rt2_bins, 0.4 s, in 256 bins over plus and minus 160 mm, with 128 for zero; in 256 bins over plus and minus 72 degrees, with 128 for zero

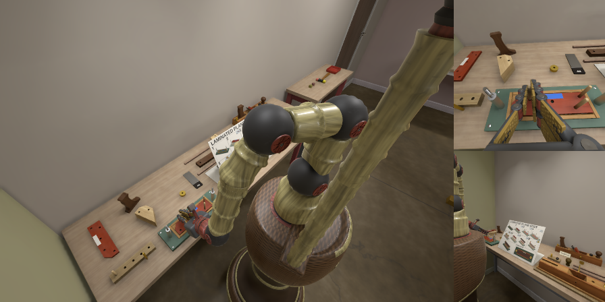R 438 213 80, 78 -17 -60, -21 -98 0, 6. Base. Camera 50 516 914, 36 -63 -69, -86 -51 2

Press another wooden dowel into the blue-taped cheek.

0 128 128 121 128 128 128 254 128 128 128
